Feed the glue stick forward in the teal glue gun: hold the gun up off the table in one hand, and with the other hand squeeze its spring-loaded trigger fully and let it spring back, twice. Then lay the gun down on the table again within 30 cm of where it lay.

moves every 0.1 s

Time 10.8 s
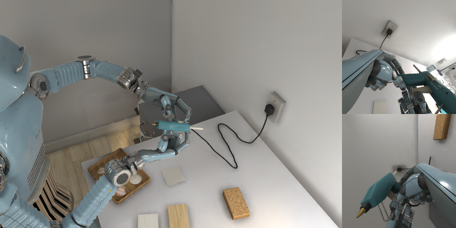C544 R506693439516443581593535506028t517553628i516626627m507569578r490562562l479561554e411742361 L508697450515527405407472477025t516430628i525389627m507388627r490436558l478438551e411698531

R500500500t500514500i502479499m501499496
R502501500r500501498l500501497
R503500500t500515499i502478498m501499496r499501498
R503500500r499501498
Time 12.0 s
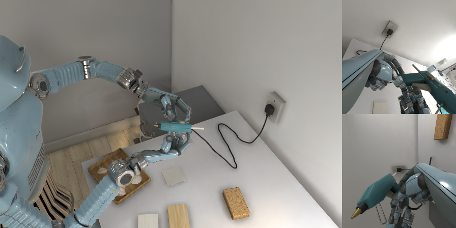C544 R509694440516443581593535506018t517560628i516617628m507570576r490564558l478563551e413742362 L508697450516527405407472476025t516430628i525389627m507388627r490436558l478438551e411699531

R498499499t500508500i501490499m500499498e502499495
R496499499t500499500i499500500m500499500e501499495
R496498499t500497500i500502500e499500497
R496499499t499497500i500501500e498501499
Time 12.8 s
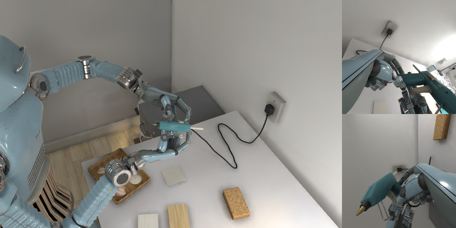C544 R506693439516443580593535506044t516542628i516635627m507569579r491562564l479561557e411742361 L508697450516527405407472477025t516430628i525389627m507388627r490436558l478438551e411698531

Rt499501500i500499500m500500502r500500505l500501504
Rt500503500m500500502r500501505l501500502
Rr500500503l501500502
Rr500500503
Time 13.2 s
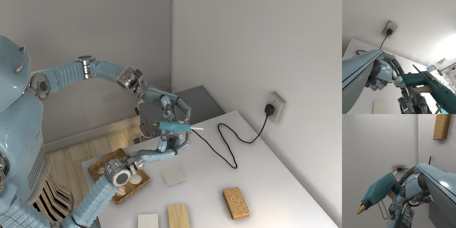C544 R506693439516443581593535506040t517545628i516633628m507570580r491563570l479561560e411742361 L508697450516527405407472477025t516430628i525389627m507388627r490436558l478438551e411698531

Rt500505500i500495500r500500502l501499503
Rm500499501
R500500500t499505500i500495500
Rt499500500i500499500
Rt499501500i500498500m500499498r500501498l501500498
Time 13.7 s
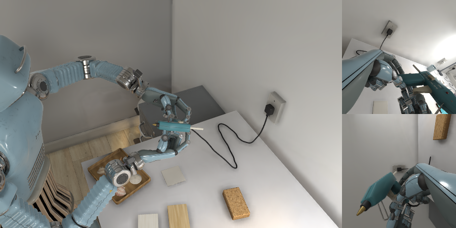C544 R506693439516443581593535506033t517549628i516629628m507569581r491562572l479560563e411742360 L508697450515527405407472477025t516430628i525389627m507388627r490436558l478438551e411698531

Rm500499496r500500497l501500497
Rt499503500i500497500r500499496l501500496
Rm501499496r499500496l501500497
Ri500497500m501499496l500500497
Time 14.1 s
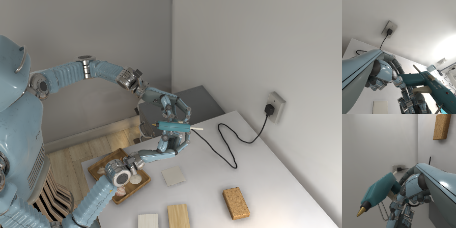C544 R506693439516443581593535506031t517551628i516628627m507569579r491562567l479561558e411742361 L508697450515527405407472477025t516430628i525389627m507388627r490436558l478438551e411698531

Rt500502500i500497500r499501497
Rt500504500i501493500m500499496
Rt500507500i501489500r500501497l501501497
Rt499509500i501488500m500499496r500500497
Rt499513500i501482499m501499496r500500496l501501497
R500500500t499514500i501480499m501499496l500500497
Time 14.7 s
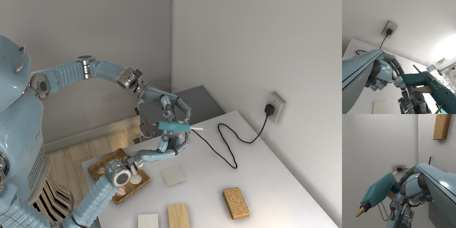C544 R506693439516443581593535506026t517554628i517625628m507569577r491562563l479562554e411742361 L508697450515527405407472477025t516430628i525389627m507388627r490436558l478438551e411698531

R502500500t500515499i502478498m501499496r499501497l500500497
R503500500i502478498
R503500500t500513498m501499496r499501498
R503501500r500502498
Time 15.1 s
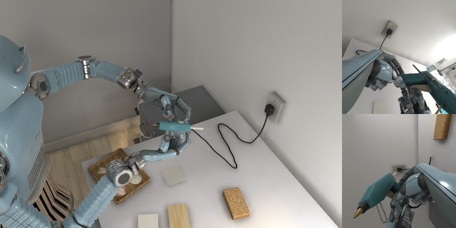C544 R507694440516443581593535506020t517558628i517620628m507570576r490563560l478562552e412742361 L508697450516527405407472477025t516430628i525389627m507388627r490436558l478438551e411698531

R503501500i501482498
R503501499
Rt500517498i502480496m500499496
R502500499
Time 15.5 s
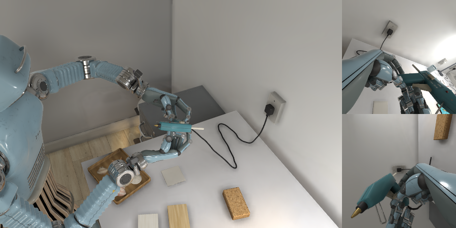C544 R509694440516443581593535506019t517559628i516618628m507570575r491564558l478562551e413742361 L508697450516527405407472476025t516430628i525389627m507389627r490436558l478438551e411699531

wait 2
Ri502481497m501499496r499501499l500501499
hold
R500500499t500512499i502486498m500499497
R498500499t500504500i501495500m500499499r500500501l501499500
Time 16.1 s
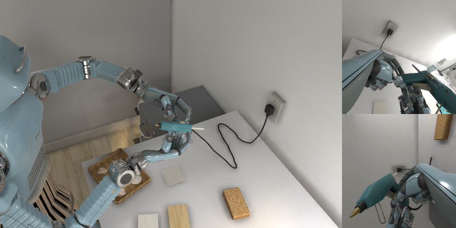C544 R509694440516443581593535506018t517560628i516617627m507571574r490565557l478563551e413741361 L508697450516527405407472476025t517430628i525389627m507389627r490436558l478438551e411699531

R496499499t500499500i500501500m500499500l501499501
R496498499t500497500i500502500
R496499499t499497500i500501500
R497499499t499488500i501510500m500500502r500499506l501499505
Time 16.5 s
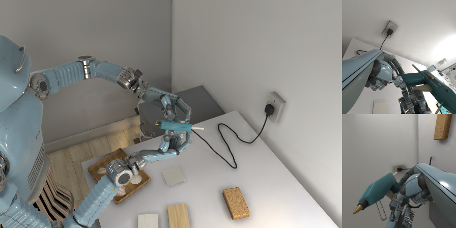C544 R507693439516443580593535507028t518553628i516625627m506570575r490565558l478562552e412742361 L508697450516527405407472476025t517430628i525389627m507388627r490436558l478438551e411698531

R497499499t498487500i501511500m500500503r500500505l501500504
R497499500t498488499r500499504l501500505
R497499500t499498500i500502500m501500503r500498506l500501504
Rt500503500i500498500l501500502
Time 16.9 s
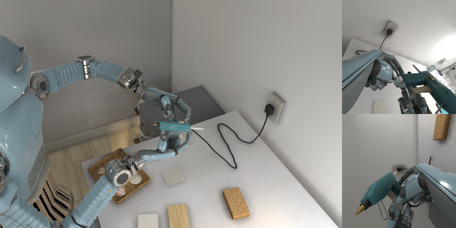C544 R506693439516443581593535506046t516541627i517636628m507570578r491563565l478562558e411742361 L508697450516527405407472477025t516430628i525389627m507388627r490436558l478438551e411698531

Rm500500502r500498505l501500502
Rm500500502r500500503l501500502
Rr500501502
R499501498l501500502
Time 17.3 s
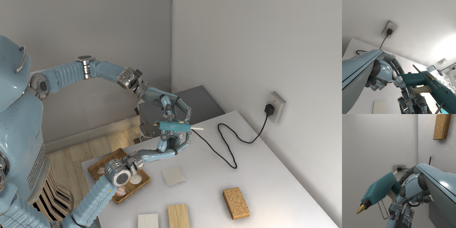C544 R506693439516443581593535506041t517544628i517634628m507570580r491562570l479562560e411742361 L508697450516527405407472477025t516430628i525389627m507388627r490436558l478438551e411698531

R497507491m500499501r500501501
R496512482m500499501 L500500500
R496511469l501499501 L502505503503499500500
R496505458m500499501 L506513508506498499500
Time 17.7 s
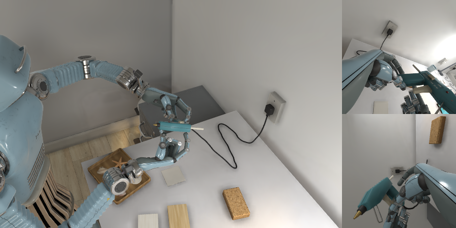C544 R505697432516443581593535506041t517544628i517634628m507570580r491563571l479562562e407743353 L508698451516529406407472476025t516430628i525389627m507388627r490436558l478438551e411698531

R496495453m500499501e495487449 L512524514510496498500
R497489455e498482450 L516533519513494498500
R499489463l500500501e497483461 L518535521515493498500
R499493473e496487473 L517535521516493498500
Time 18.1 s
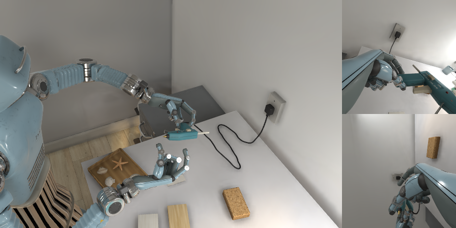C544 R504694413516443581593535506041t517544628i517634628m507569581r491562572l479561562e405736333 L515711459524545414409481464025t516430628i525389627m507388627r490436558l478438551e411702530

R499497486e497494486 L516535519516494498500
R499500496e498499496 L515534517516494498500
Re499500501 L513532515516493498500
L511531512516493498500
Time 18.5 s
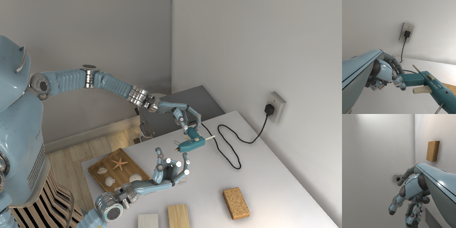C544 R503693409516443581593535507041t517544628i517634628m507569581r491563572l479561563e405735330 L522726466531561428411492454025t516430628i525389627m507388627r490436558l478438551e413708526

L508530508516493498500
L506529505515494498500e505518485
L503529503511495498500e502516487
L501529501506497499500
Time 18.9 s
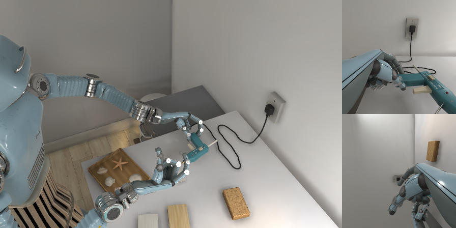C544 R503694409516443581593535506041t517544628i517634628m507569581r491563572l479561563e405735330 L526741471540576448416507446025t516430628i525389627m507388627r490436558l478438551e415715519

L499524500
L499517499
L499511499
L499506500
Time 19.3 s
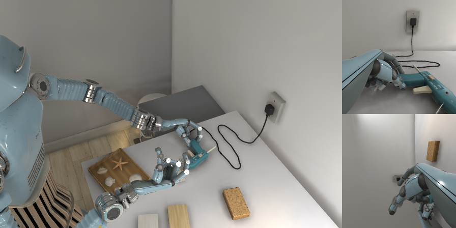C544 R503694409516443581593535506041t517544628i517634628m507569581r491563572l479561563e405735330 L525750471540577450417508445025t516430628i525389627m507388627r490436558l478438551e413720516

hold
L500500500
hold
L500499500
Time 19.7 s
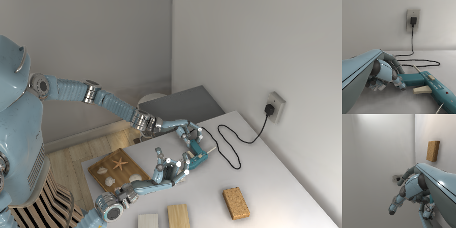C544 R503694409516443581593535507041t517544628i517634628m507569581r491563572l479561563e405735330 L525751471540577450417508445025t516430628i525389627m507388627r490436558l478438551e413720516

hold
hold
hold
L499498500
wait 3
Lt501492499i500505499m499505500
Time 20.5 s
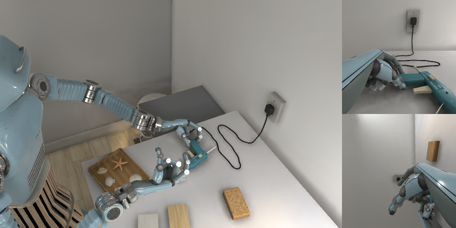C544 R503694409516443581593535507041t517544628i517634628m507569581r491563572l479561563e405735330 L525750471540577450417508445025t516430628i525389627m507388627r490436558l478438551e413720516

L500499500500500500500t499500500i500501500m500501500
Lt500501499i500498500m500498500
Lt501501499i500495500m500496500
Lt501507499i500491500m500492500r500500502l500500502
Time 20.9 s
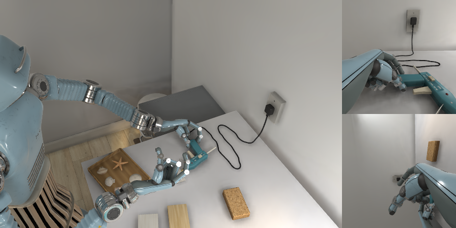C544 R503694409516443581593535507041t517544628i517634628m507569581r491563572l479561563e405735330 L525750471540577450417508445030t516433627i526386628m507386627r490436558l478438551e413720516

Lt500510500i500492500m500492500r501503505l500499504
Lt500508500i500497500m500496500r500501509l501501505
Lt500503500m500501500r500500505l502502508
L499497500t500508501i500493500m500494500r500500503l502502505
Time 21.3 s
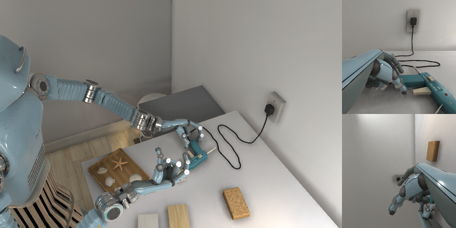C544 R503694409516443581593535507041t517544628i517634628m507569581r491563572l479561563e405735330 L525750471540577450417508445045t516441627i526380628m507380627r490437566l478439557e413720516

L499490500m500493500r500500503l502501504
L497479500t500507500l501500502
L494466499r500500503l501500502e504484512
L488459499r500500503e503480515
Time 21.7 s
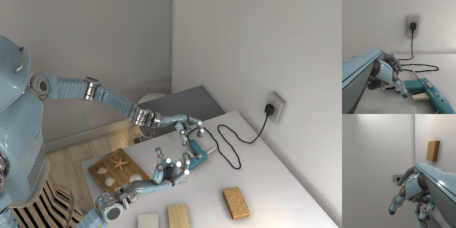C544 R503694409516443580593535507041t517544628i517634628m507569581r491563572l479561563e405735330 L524741471540577450417508445060t516449628i526373628m507373627r491437569l479440562e414716519

L483459499e499480515
L481463499r500500502e498482513
L483468499e498484511
L488478499
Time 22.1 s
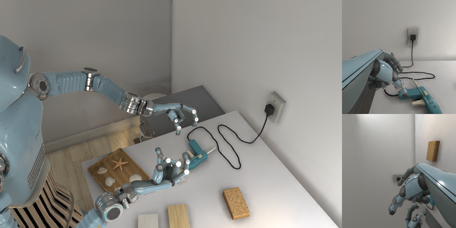C544 R503694409516443580593535507041t517544628i517634628m507569581r491563572l479561563e405735330 L517726471541577450417508445060t516449628i526373628m507373627r491437571l479440562e413709525

L495489499
hold
hold
hold
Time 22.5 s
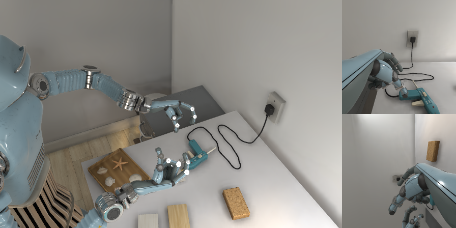C544 R503694409516443581593535507041t517544628i517634628m507569581r491563572l479561563e405735330 L515723470540577450417508445060t516449628i526373628m507373627r491437571l480440562e413707526

hold
hold
hold
hold
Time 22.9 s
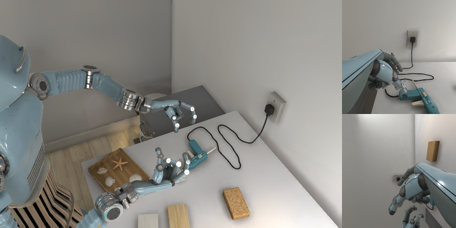C544 R503694409516443581593535507041t517544628i517634628m507569581r491563572l479561563e405735330 L515723470540577450417508445060t516449628i526373628m507373627r491437571l480440562e413707526

hold
hold
hold
hold
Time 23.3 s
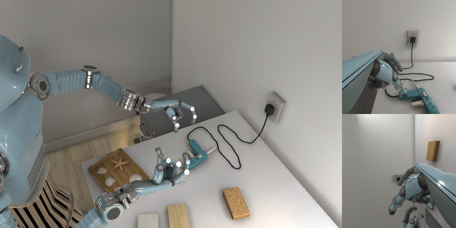C544 R503694409516443581593535507041t517544628i517634628m507569581r491563572l479561563e405735330 L515723470540577450417508445060t516449628i526373628m507373627r491437571l480440562e413707526

done
